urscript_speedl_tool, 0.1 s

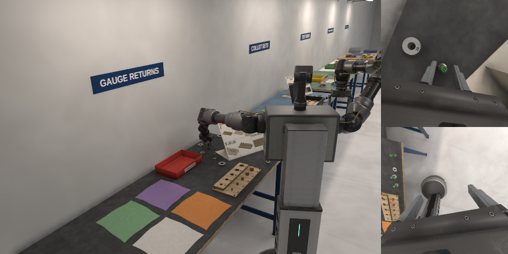R 955 563 1778, 0 100 0, 99 0 -16, 110. L 100 939 2126, 19 90 38, 90 0 -43, 39. Base. Camera 985, -2 34 94, 100 5 0

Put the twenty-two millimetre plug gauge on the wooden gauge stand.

speedl(in_tool([0.000, 0.000, 0.000, 0.00, 0.00, 0.00]), a=5) # right
rq_move(0) # right
speedl(in_tool([-0.003, 0.000, 0.009, 0.00, -0.09, 0.00]), a=5) # left
rq_move(181) # left
set_base([0.000, 0.000, 0.00])
